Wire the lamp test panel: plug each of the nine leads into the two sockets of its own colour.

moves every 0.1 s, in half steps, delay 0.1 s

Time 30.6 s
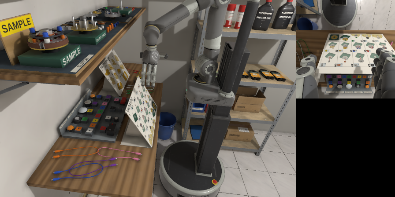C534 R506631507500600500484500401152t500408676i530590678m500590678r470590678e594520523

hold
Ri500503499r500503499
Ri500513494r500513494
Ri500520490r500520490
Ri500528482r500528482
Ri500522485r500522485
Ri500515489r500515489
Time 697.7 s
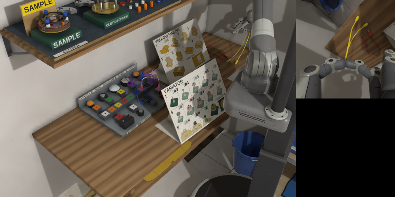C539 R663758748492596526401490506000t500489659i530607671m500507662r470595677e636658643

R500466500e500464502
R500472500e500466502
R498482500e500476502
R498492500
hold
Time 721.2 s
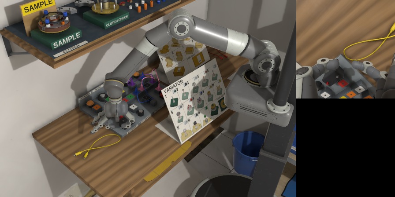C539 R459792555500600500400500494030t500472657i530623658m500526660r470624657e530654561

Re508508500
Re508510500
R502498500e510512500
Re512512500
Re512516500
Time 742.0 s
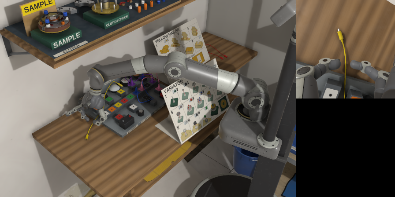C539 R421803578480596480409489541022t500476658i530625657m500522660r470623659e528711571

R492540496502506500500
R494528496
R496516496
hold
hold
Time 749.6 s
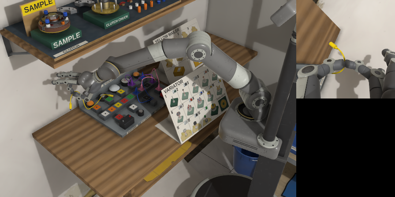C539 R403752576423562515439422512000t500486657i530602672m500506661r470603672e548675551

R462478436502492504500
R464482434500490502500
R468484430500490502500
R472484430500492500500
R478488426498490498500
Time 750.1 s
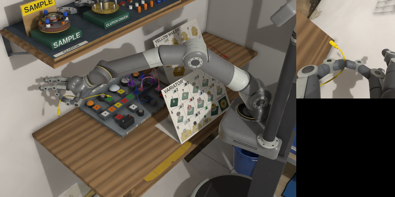C539 R393747556420560509440420505000t500486657i530602672m500506661r470603672e543682544

R482488426498490498500
R490488426500492496500
R498484424500492496500
R508484424498492492500
R514484426498492490500
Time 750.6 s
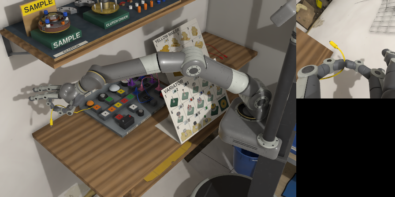C539 R390743535423563502437423501000t500486657i530602672m500506661r470603672e541686538

R520484426500492490500e504504466
R526484426500492488500e506504468
R530484428500492488500e506500476
R532484434500494488500r500499500e508498478
R536484436500494488500
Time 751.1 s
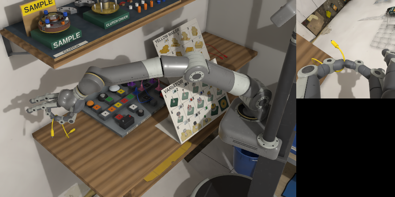C539 R396740516429571497429429496000t500486657i530602672m500506661r470603673e543687532

R540488436502494488500
R538490448502494490500
R532492460500496490500r500501500
R518496480
hold
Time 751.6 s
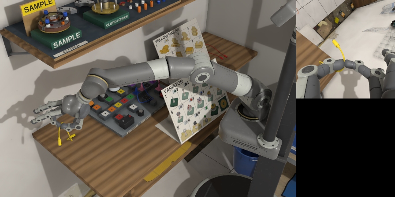C539 R406737501437577494423437492000t500486657i530602672m500506661r470602673e546685526

hold
hold
R500500500
hold
hold
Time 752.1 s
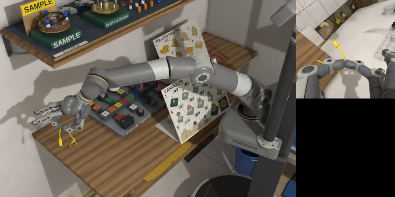C539 R407737500438578494422437492000t500486657i530602672m500506661r470603673e546685526

hold
hold
hold
hold
hold
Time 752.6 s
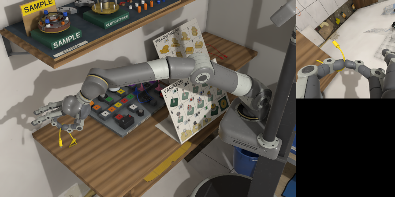C539 R407737500438578494422437492000t500486657i530602672m500506661r470603673e546685526

hold
hold
hold
R510512494500502496500
R520526488502504490500
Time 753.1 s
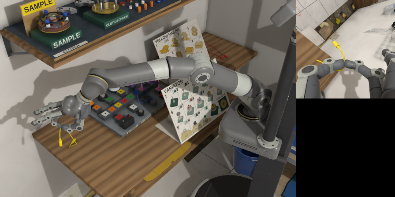C539 R407737500438578494422437492000t500486657i530602672m500506661r470603673e546685526

R530540484502506488500
R534548480500508486500
R538550478500508484500
R538550480500508482500r500499500
R538552482500508482500
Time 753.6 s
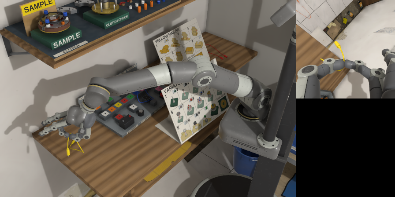C539 R416750495448586498414448497000t500486657i530602672m500506661r470603673e547686521

R536550484502508484500
R538552486500508484500
R538554486500510484500r500501500
R538554492500510486500
R536552494498510486500
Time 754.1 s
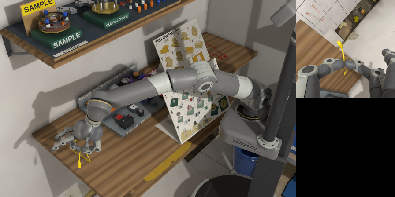C539 R426763491461592502408461504000t500486657i530602672m500506661r470602673e547689517

R538552496498512486500
R538554498498512486500
R538556502498512486500
R538554506498512486500
R540552508498510486500
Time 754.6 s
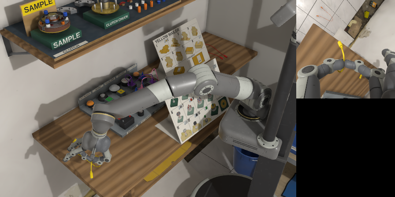C539 R438780490475597504405474516000t500486657i530602672m500506661r470603673e548691514

R540550512498510488500
R542548516498512492500
R542546520498512494500
R542544526498512494500
R544542528498510494500
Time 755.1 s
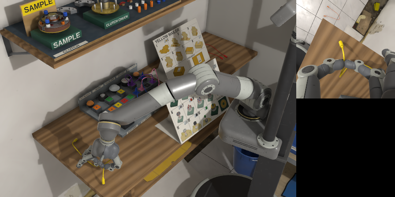C539 R449794495484599505405483527000t500486657i530602672m500506661r470603673e550688514

R544540530500510494500
R544540532500510494500e510490498
R538534530498508496500e508488500
R530526526498506498500
R518512516500504498500
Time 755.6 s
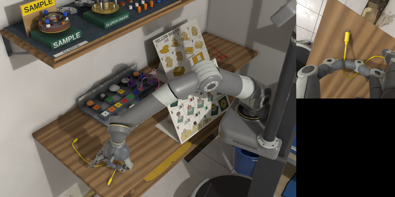C539 R460804502488599505407487535000t500486657i530602672m500506661r470603673e552685514

hold
R500500500
hold
hold
hold
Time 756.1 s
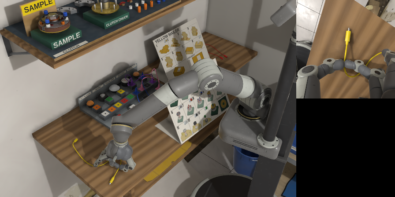C539 R462806504489599505408488536000t500486657i530602672m500506661r470603673e552684515

R500500500500500498500i500501500
R500500500498500496500t500499500i500506497m500500498r500506496
R500500500496500494500t500492500i500513492m500511499r500514490
R500500502496500494500t500487501i500516489m500518499r500516489
R498500502498500494500t500487501i500515489m500518499r500516489
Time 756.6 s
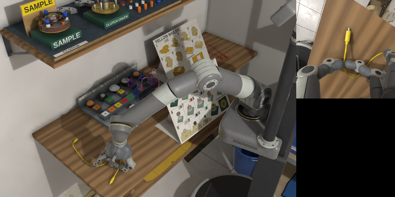C539 R462806504492600503407492537005t500483658i530610668m500511660r470611667e550685516

R500498500498500494500t500491500i500511491m500512500
R500500500498500494500t500496500i500507494r500506495
R500500500498500494500i500504497r500503497
R500500500496500494500
R500498500496500496500
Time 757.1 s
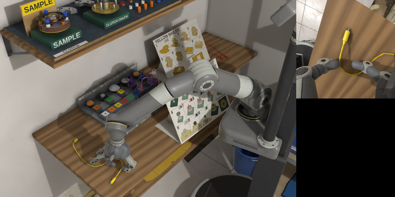C539 R462806504497600502407497537030t500472658i530625657m500526660r470624658e548687517

R498494502498500498500
R500486500
R502474500
R502462500
R500450502
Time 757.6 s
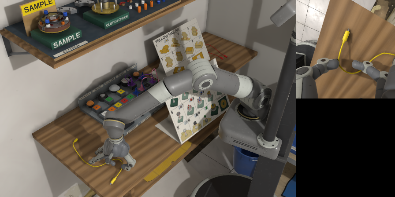C539 R462803504500600500407500537030t500472658i530625657m500526660r470625657e548686519

R500446500
R500464500
hold
hold
hold
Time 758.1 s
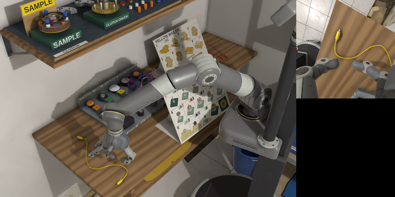C539 R462792504499600500407499537030t500472658i530625657m500526660r470625657e551682520

hold
hold
R502476500490498496500t500504500m500496500
R504452498476496494500t500503499i500499501m500497499r500499501
R510444496462500496500t500504500i500499500m500497500r500501500
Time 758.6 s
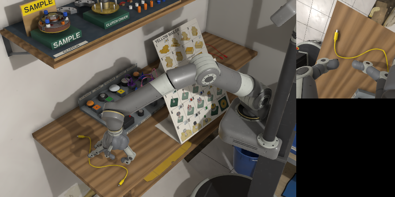C539 R462789504501600495407503535028t500473658i530625657m500524660r470625657e551680525

R522452490454502498500t500502499m500498499r500499501
R530474482450502504500t500503499i500497503m500495498r500494505
R532498478450502512500t500499500i500503497m500499500r500499501
R528518482454502520500t500501499i500503497m500496499r500501499
R522532488458504524500t500499500i500504496m500500501r500506494e508484564
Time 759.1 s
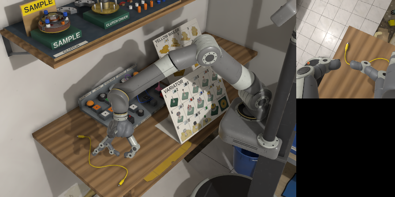C539 R468782499499590457406514532020t500476657i530621661m500520658r470618663e554671540

R514536496464506526500t500500501m500501501r500504496
R510536500472508528500t500500501
R508532502478512526500
R508530502480512524500
R506528500484512522500
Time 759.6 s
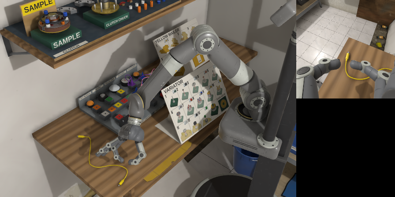C539 R471790497476570433406501535021t500476658i530624657m500521660r470624657e554669557

R506528500488514520500
R508528500490514520500
R508532500490514520500
R504538500492514520500
R504544498496512516500
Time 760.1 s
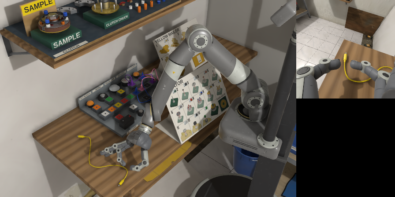C539 R472797497455555430413488547022t500476658i530625657m500521660r470624657e549675568

R502530500498508510500
hold
hold
hold
hold
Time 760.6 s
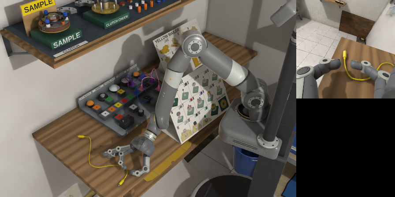C539 R472803497446549432417482553022t500476658i530625657m500521660r470624657e545680566

hold
R492508490
R482518478500498500500
R478522474
R480520476500498500500
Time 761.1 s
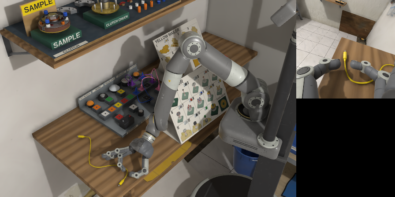C539 R470806493447549431416482552022t500476658i530625657m500521660r470624657e542683564

R482518478
R482518478
R486514484
R492508490
R496508494
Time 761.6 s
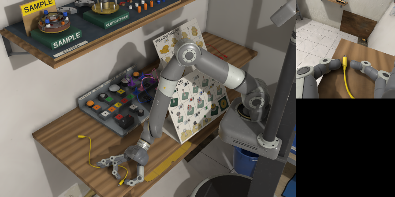C539 R465810488448549431416482551021t500476658i530625657m500521660r470624657e538688562

hold
R498508500
hold
Rt500504501m500496501
Rt500505501
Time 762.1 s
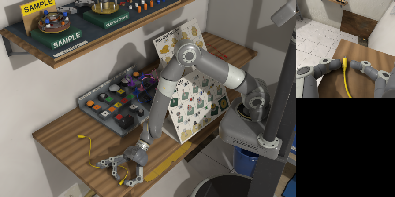C539 R465810487448550431416483551020t500477657i530625657m500521660r470624657e538688562

Rm500495500
Rt500505500m500494500
Rt500504500m500494500
Rt500504500m500495500
Rt500504500m500494500
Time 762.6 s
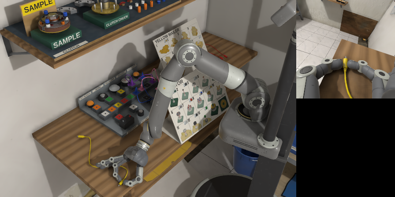C539 R465810487448550431416483551009t500481658i530625657m500513661r470624657e538688561

Rt500505500m500494500
R496508504
Rt500503498i500499501m500495497r500500501
Rt500508495i500495505m500487491r500495505
Rt500513491i500493506m500479485r500493506
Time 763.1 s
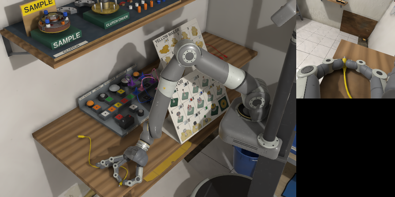C539 R465810487448550431416483551004t500483659i530624657m500510661r470625656e538688561

Rt500515490i500493506m500477483r500491507
R498502504t500516490i500492506m500476483r500491507
R498496504i500492506r500492506
R500488502i500492506r500492506
R502480500i500492505r500492505
